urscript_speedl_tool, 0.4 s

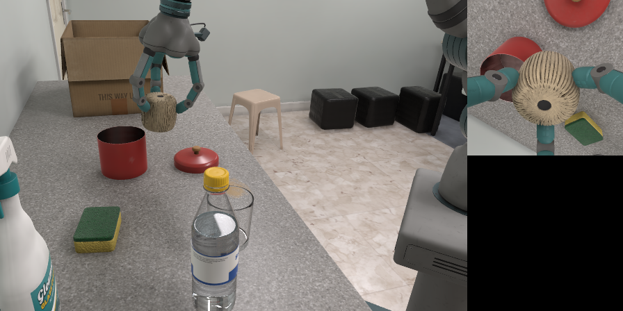R -147 270 814, -19 98 2, 40 10 -91, 65, tips 0 -41 179, 37 21 179, -37 22 179. Camera 448, 2 44 90, 100 -4 0

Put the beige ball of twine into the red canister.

speedl(in_tool([-0.134, -0.084, 0.037, 0.02, -0.01, 0.00]), a=5)
rq_move(186)
set_thumb([0.000, 0.000, 0.000])
set_index([0.000, 0.000, 0.000])
set_middle([0.000, 0.000, 0.000])
